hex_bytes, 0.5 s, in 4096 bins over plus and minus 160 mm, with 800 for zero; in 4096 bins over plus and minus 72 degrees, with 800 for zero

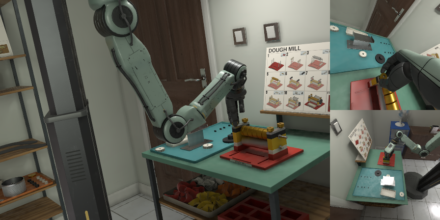R 237 392 1480, 0 100 0, 11 0 99, 18, tips 20 38 148, 31 75 150, 8 75 150, -13 49 79. Base. Camera 1300, -3 20 98, 99 16 0

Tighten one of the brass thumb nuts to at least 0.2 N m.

80480580A7FE7F9AB0FDF8218CC7997EC79E7D37F97917CD8007F67D2800800800
